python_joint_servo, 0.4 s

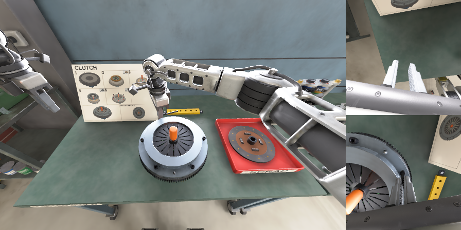R joints 84 -1 -86 66 -97 91 -46, 480 57 137, 0 0 -100, 93 37 0, 5. L joints 85 73 -71 95 -90 105 1, 419 419 232, 0 0 -100, -34 -94 1, 24. Torso joints 468. Base. Head 0 45. Camera 121 0 493, 71 0 -71, 0 -100 0
right.servo_j([1.469, -0.010, -1.504, 1.149, -1.688, 1.586, -0.798])
right.gripper.move(0.005)
left.servo_j([1.480, 1.282, -1.231, 1.656, -1.569, 1.828, 0.020])
left.gripper.move(0.024)
torso.move(0.468)
base.move(0.000, 0.000, 0.000)
head.move(0.001, 0.786)

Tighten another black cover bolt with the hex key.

right.servo_j([1.462, -0.005, -1.496, 1.167, -1.698, 1.594, -0.385])
right.gripper.move(0.000)
left.servo_j([1.480, 1.282, -1.231, 1.657, -1.569, 1.828, 0.020])
